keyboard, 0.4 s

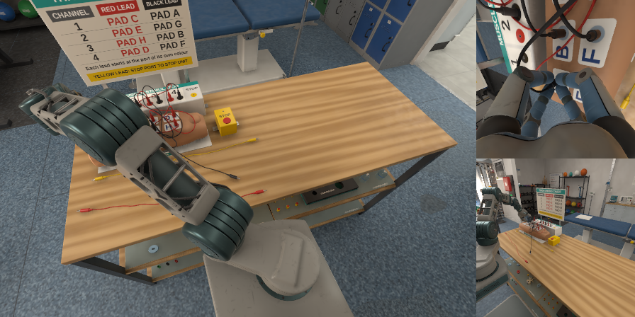R -464 579 532, -16 85 50, -49 38 -79, 11, tips 0 -17 157, 13 0 156, 0 13 156, -16 0 158. Base. Head -18 56. Camera 1525, 0 83 56, 100 0 0

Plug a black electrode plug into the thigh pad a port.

> x11 thumb 0 6 -3 index -8 0 -5 middle 0 -8 -4 ring 8 0 -5
